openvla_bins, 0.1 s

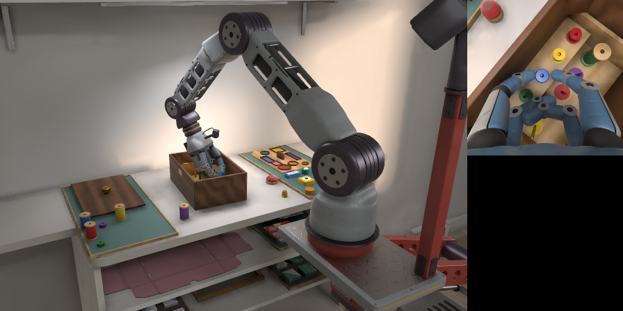R -66 63 1419, 42 90 12, -43 32 -84, 24, tips 19 -23 148, 18 17 146, -18 -20 97, -18 9 126. Base. Camera 601, 0 -94 -35

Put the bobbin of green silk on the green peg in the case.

128 125 127 128 128 128 49 128 128 128 128 128 128 128 128 128 128 128 128 128 128 128
